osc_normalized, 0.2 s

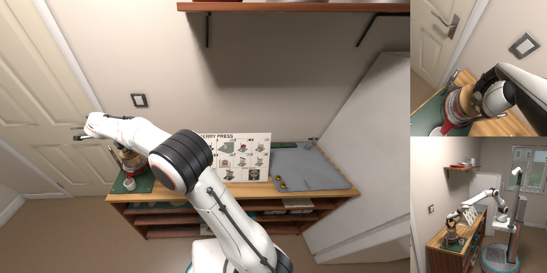R 608 523 211, 2 -1 -100, 99 11 2, 16, tips 22 49 175, 34 88 177, 8 86 177, -14 61 79, -31 59 72. Base. Camera 26 151 774, 75 -7 -65, -9 -100 0

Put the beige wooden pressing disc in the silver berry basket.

[-0.001, -0.001, -0.026, 0.000, 0.000, 0.000, 0.98, 0.000, 0.000, 0.000, 0.000, 0.000, 0.000, 0.000, 0.000, 0.000, 0.000, 0.000, 0.000, 0.000, 0.000, 0.000, 0.000, 0.000, 0.000]
